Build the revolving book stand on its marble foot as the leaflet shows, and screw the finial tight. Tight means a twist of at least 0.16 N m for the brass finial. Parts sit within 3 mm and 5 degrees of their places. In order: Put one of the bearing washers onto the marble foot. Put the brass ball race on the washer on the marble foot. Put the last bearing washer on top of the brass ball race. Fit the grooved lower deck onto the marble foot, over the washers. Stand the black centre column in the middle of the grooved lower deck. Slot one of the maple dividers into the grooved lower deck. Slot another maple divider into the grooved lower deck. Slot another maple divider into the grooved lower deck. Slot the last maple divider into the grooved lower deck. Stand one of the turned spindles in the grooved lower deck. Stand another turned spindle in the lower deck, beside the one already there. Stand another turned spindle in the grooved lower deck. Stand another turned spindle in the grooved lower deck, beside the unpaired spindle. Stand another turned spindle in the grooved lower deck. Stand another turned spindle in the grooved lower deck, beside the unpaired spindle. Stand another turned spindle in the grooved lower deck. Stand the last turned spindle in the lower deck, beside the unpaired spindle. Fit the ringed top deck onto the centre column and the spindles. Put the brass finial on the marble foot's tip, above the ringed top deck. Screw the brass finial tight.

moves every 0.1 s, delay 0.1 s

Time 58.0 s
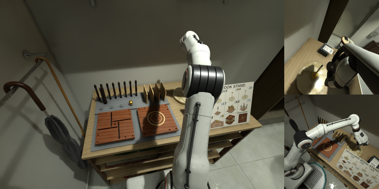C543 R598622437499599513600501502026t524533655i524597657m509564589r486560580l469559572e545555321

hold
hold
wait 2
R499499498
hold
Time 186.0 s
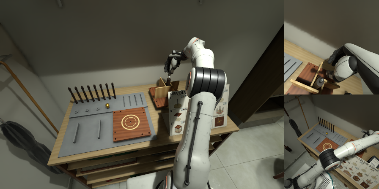C543 R549627454480598498480498598029t521542677i534591678m509591678r486557594l469555584e548559324

R446492488501504497500
R445497487500504497500
R445500486500504498500
R444502486500504498500
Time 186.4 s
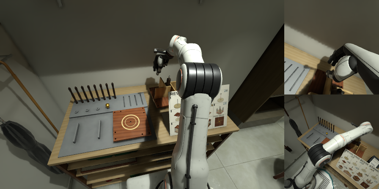C543 R526623451484599500487498599029t521542677i534591678m509591678r486557594l469555584e538550316

R445503486500504497500
R445505488500504497500
R444507489500505497500
R445507490500505497500
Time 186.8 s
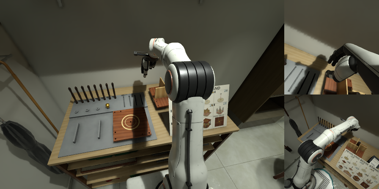C543 R502626445488599501493498600029t521542677i534591678m509591678r486557594l469555584e528547311

R444507491500505497500
R444507492500506497500
R444507493499506497500
R445507493499505497500
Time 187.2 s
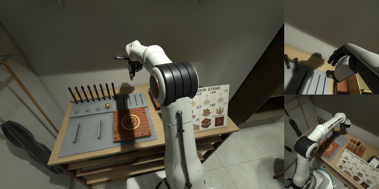C543 R478629442493600502502499600029t521542677i534591678m509591678r486557594l469555584e519548311

R445507493500505497500
R447505491500505497500
R453504490499505497500
R464503491499504498500
